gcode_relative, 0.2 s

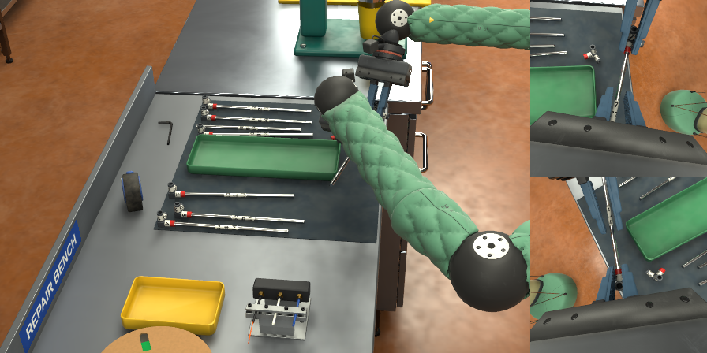R 841 444 978, -29 54 -79, 88 48 0, 13. L 797 529 975, 28 -52 -80, -88 -48 1, 21. Camera -307 1536 1990, 66 -46 -60, -60 -80 -5

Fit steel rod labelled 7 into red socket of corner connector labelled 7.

T1 G91 G1 X0.1 Y-0.1 Z0.0 A0.0 B0.0 C0.0 S0.0
T2 G91 G1 X-1.6 Y1.4 Z-4.5 A0.0 B0.0 C0.0 S20.1
